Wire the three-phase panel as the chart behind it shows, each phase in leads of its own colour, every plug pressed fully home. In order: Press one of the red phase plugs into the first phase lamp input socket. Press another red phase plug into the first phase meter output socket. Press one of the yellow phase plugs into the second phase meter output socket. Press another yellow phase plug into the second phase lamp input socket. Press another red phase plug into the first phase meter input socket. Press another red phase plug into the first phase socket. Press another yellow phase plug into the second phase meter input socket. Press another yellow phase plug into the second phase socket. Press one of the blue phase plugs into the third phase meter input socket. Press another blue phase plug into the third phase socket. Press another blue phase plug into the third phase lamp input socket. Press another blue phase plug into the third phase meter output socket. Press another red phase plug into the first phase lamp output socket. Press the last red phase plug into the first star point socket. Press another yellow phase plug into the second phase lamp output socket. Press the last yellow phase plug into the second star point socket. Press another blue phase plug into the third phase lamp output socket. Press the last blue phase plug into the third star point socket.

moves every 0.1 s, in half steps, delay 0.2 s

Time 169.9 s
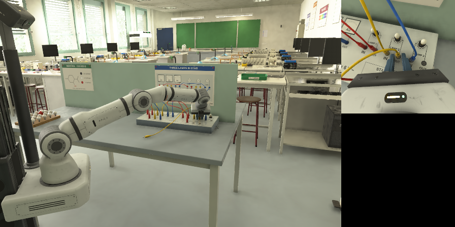C517 R545617610503576565600500496023e463564526

R497478478
R493454456497502501500
R480438437490506505500
R466440430479512512500
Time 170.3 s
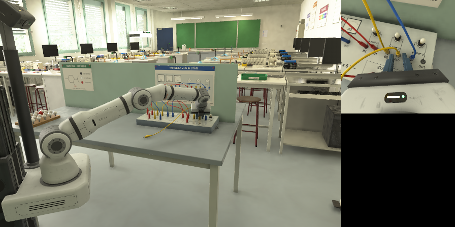C517 R545612606503577564600500495023e462558523

R446450434466516521500
R429462439460522525500
R415476450455524528500
R407484457455524528500
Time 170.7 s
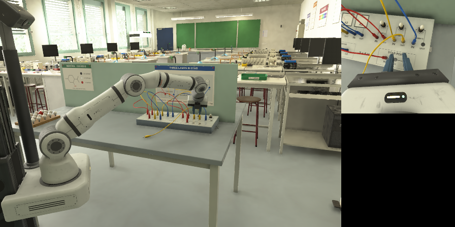C517 R535602593499588548598510483023e455541519

R403492462455524528500
R400498466455524528500
R398502465455524528500
R398506465455524530500
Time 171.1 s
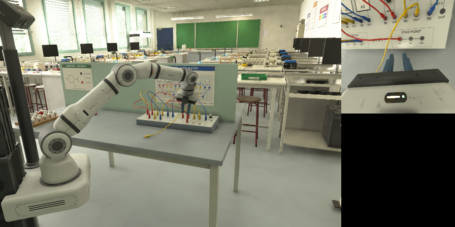C517 R516600584488597521590519462023e446532521

R400512466455524530500
R402516466455524528500
R402522466455524528500
R401526468455524530500
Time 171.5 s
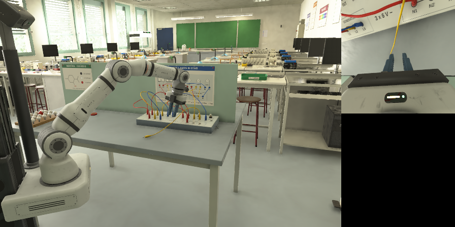C517 R496602577471596495578520441023e441529524

R403532469455524530500
R406536472455524528500
R412542474457524528500
R423550477457524528500
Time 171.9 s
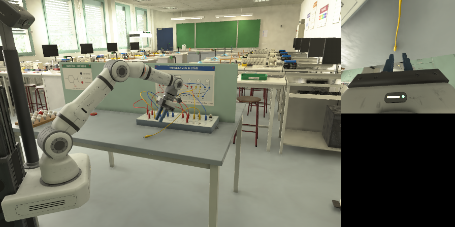C517 R477608571452584474563513424023e439530528

R446558485463520524500
R469556492474516517500
R487538496486510510500
R497518497494504504500
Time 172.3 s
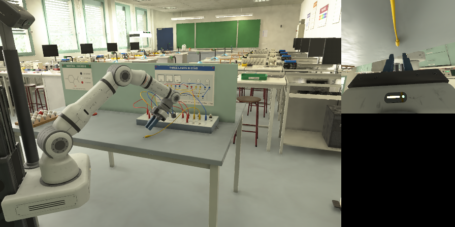C517 R465619567435567463551501414023e442537533

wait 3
R500500500
hold
hold
R500510500500498500500
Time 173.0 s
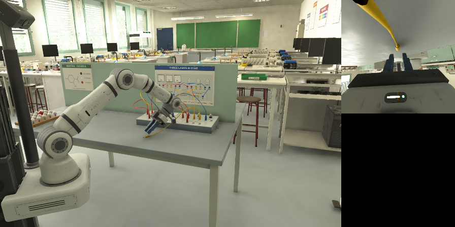C517 R465621567433564463549500413023e443540534

R499518497
R499526497
R501524498
R500520500
R500514500
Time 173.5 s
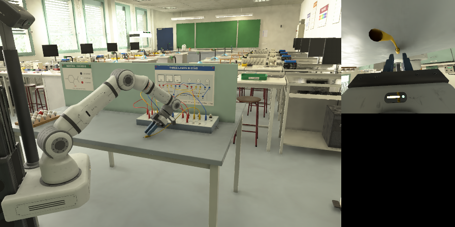C517 R465625567434564462550500413023e444542535

hold
hold
R500502500500500500477
hold
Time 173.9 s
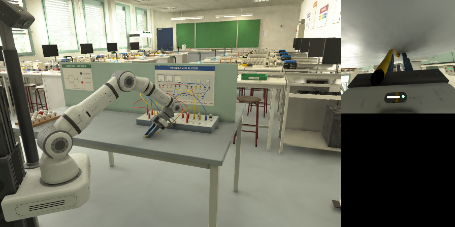C517 R465627567434564462550500413023e444542535

hold
hold
hold
hold
hold
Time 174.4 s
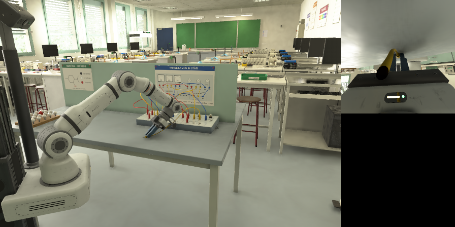C517 R465627567434564462550500413010e444543535

hold
R501472503511492493500
R507444504524486485500
R518424508535482477500
R534428511537480476500
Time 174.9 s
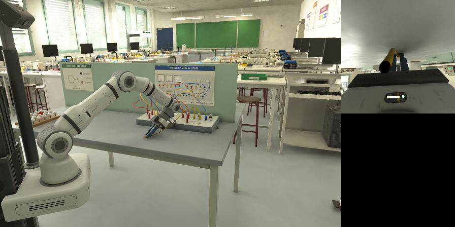C517 R466624567437568463553503415010e441537533

R551436518537478476500
R560444521539478477500
R570452525540478475500
R577460527540478475500
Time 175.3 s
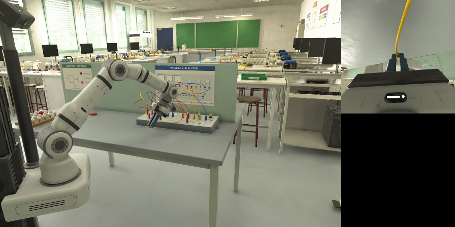C517 R473610570454585475566514426010e435525526

R581466530540478475500
R583468531540478475500
R583472531540478475500
R583474531540478475500
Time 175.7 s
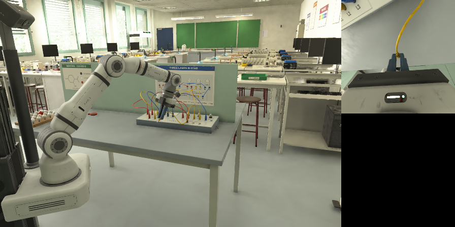C517 R489602575471596495579521442010e436523522

R584480531540478475500
R586482532540480475500
R586486534540480475500
R586490534540478475500
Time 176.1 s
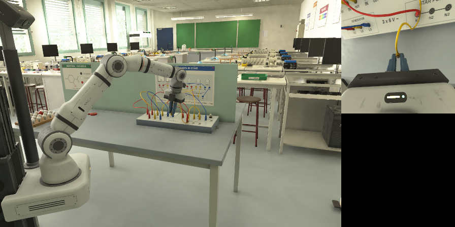C517 R506597582487597518590519461010e439524518

R584500533540478475500
R582508533541478476500
R574524530541478476500
R563542527539480477500
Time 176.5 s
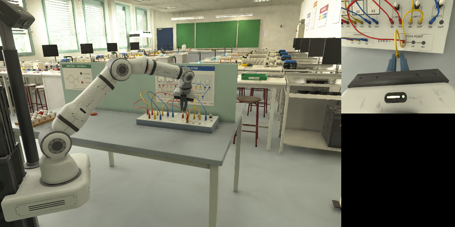C517 R523596589498590543597511480010e446529516

R541556517529486482500
R518560508518492489500
R503544503
R500522500
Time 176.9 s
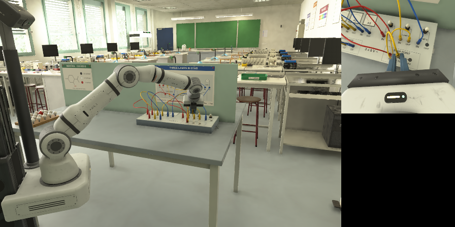C517 R534604593503578563600500495010e453535515

hold
hold
hold
hold
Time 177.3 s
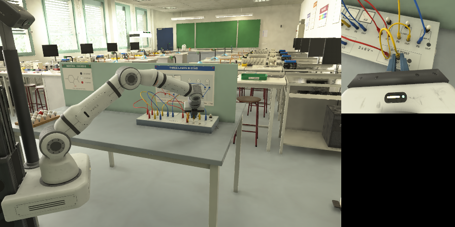C517 R534609594503577564600500495010e453536515

hold
R499502502
R499508502
R497512501
R498512499
R500508500
R500508500
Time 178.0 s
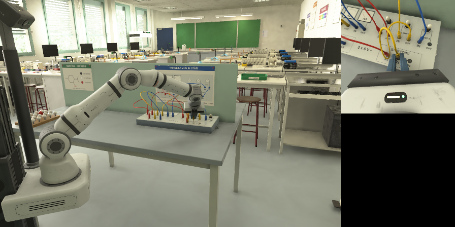C517 R534611594503577564600500495010e453537516

R500508500
R498510499
R500510500
R500512500
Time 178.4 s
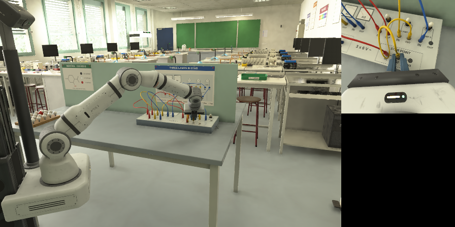C517 R534612594503577564600500495010e454537516

R500516500
R500518500
R500518500
R500518500
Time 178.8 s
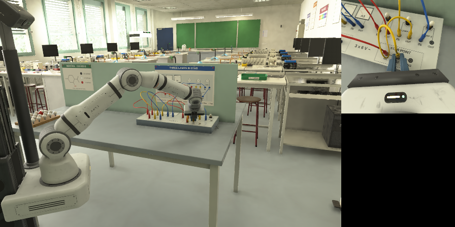C517 R534614594503576564600500495010e454538516

R500522500
R500524500
R500526500
hold
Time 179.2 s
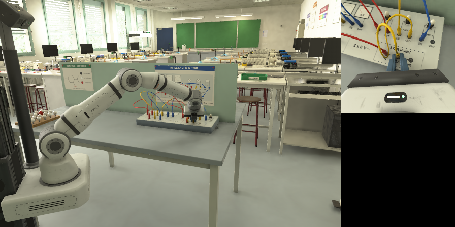C517 R534616594504576565600499495010e455538516

hold
R500512500
R500506500497500501514
R500504500
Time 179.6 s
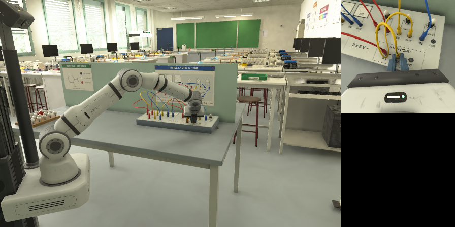C517 R534616594504576565600499495010e455539516

hold
hold
R497496495
R497490470
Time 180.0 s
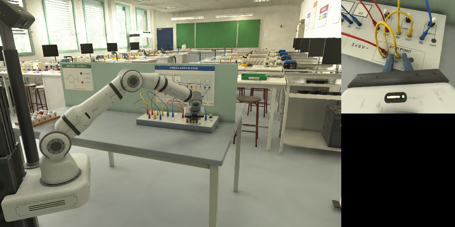C517 R534616594503576565600500495024e455539516

R492482439499502502500
R485472415498506506500
R474466412498512512500
R459462430496524524500
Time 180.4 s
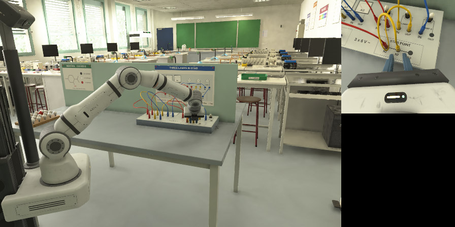C517 R533613584503577564600501494024e453532510

R449460450495534534500
R443458469495540541500
R440456477495540541500
R439454480495540541500
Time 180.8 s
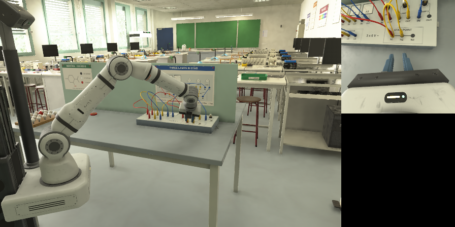C517 R523605572501578562594521472024e444521504

R436454484495540541500
R436454484495540542500
R438454484495540542500
R438454484495540541500
